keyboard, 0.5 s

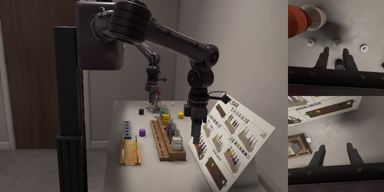R 188 374 812, 0 100 0, -7 0 -100, 50. L 64 491 1583, 0 100 0, 33 0 -94, 32. Base. Camera 1432, 1 27 96, 100 -3 0

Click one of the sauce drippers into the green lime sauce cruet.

L> d2 f34 s2
